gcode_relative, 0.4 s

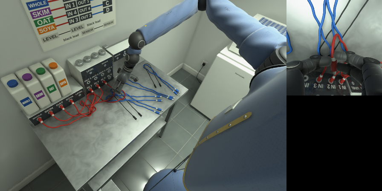R 726 -133 78, 20 23 -95, -25 95 18, 6, tips 0 -17 159, 15 7 160, -15 15 160. Base. Camera 244 391 898, 31 -55 -77, -80 -59 10

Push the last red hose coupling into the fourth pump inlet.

G91 G1 X46.9 Y-49.0 Z-19.4 A1.1 B5.1 C-22.3 S0.0
